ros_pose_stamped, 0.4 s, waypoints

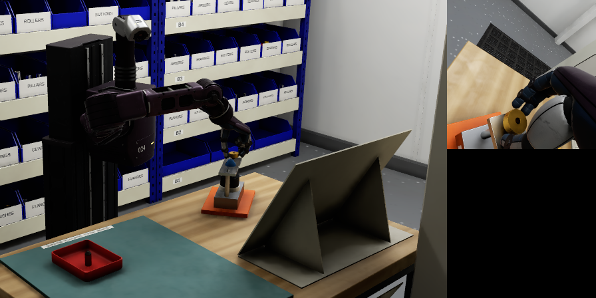R 462 -129 127, 0 -1 -100, 57 82 -1, 31, tips 12 18 104, 20 61 106, 5 61 106, -8 33 55, -18 33 48. Base. Camera 1176 -1876 759, -37 87 -31, 91 40 4
pose: {position: {x: 0.4615, y: -0.1289, z: 0.1273}, orientation: {x: 0.298, y: 0.955, z: -0.005, w: 0.003}}
gripper: {position: 0.0305}
thumb: {thumb_x: 0.0124, thumb_y: 0.0178, thumb_z: 0.1045}
index: {index_x: 0.0201, index_y: 0.0610, index_z: 0.1055}
middle: {middle_x: 0.0051, middle_y: 0.0609, middle_z: 0.1055}
ring: {ring_x: -0.0083, ring_y: 0.0335, ring_z: 0.0554}
little: {little_x: -0.0183, little_y: 0.0331, little_z: 0.0484}
base: {forward: 0.0000, left: 0.0000, turn_left: 0.000}

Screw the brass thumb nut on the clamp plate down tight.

pose: {position: {x: 0.4621, y: -0.1276, z: 0.1276}, orientation: {x: 0.045, y: 0.999, z: 0.002, w: 0.003}}
gripper: {position: 0.0307}
thumb: {thumb_x: 0.0123, thumb_y: 0.0179, thumb_z: 0.1045}
index: {index_x: 0.0202, index_y: 0.0617, index_z: 0.1056}
middle: {middle_x: 0.0051, middle_y: 0.0607, middle_z: 0.1055}
ring: {ring_x: -0.0083, ring_y: 0.0336, ring_z: 0.0558}
little: {little_x: -0.0175, little_y: 0.0331, little_z: 0.0501}
base: {forward: 0.0000, left: -0.0001, turn_left: 0.000}
